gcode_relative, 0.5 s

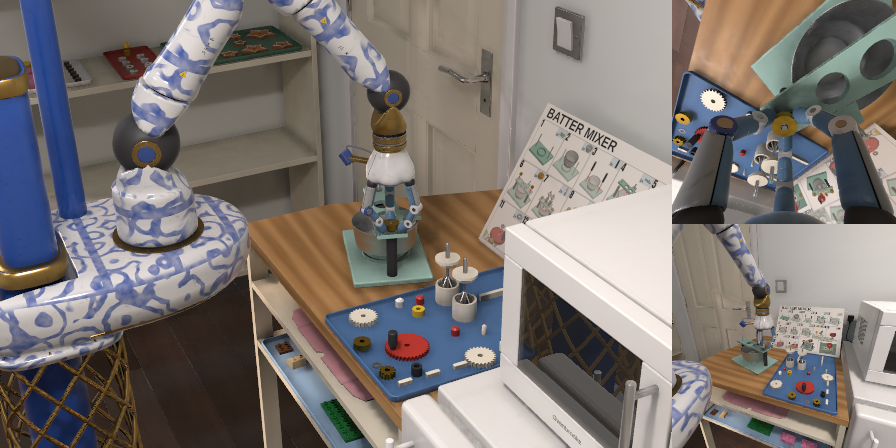R 463 -108 922, 0 -1 -100, 100 9 0, 24, tips 0 -19 146, 18 10 146, -17 12 146. Base. Camera -266 -1564 1753, 35 82 -45, 91 -41 -4

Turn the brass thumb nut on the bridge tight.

G91 G1 X0.2 Y0.0 Z-0.3 A0.2 B-0.8 C-51.1 S7.3
M100 (thumb) 0.0 2.5 -1.2
M100 (index) -6.3 -0.3 -3.0
M100 (middle) 2.7 -3.4 -2.6
